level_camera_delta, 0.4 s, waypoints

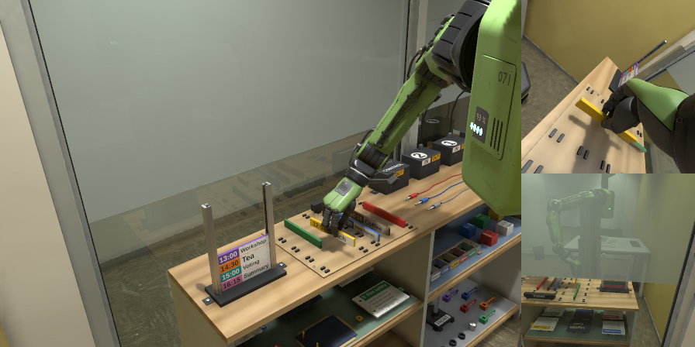R 157 636 1021, -15 98 9, -80 -7 -60, 3, tips 15 39 124, 24 56 125, 7 57 125, -10 42 56. Base. Camera 698, -3 41 91, 100 7 0

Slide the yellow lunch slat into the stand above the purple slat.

R500493500500500500497t502515494i498492497m499492496r500500500 B500500500
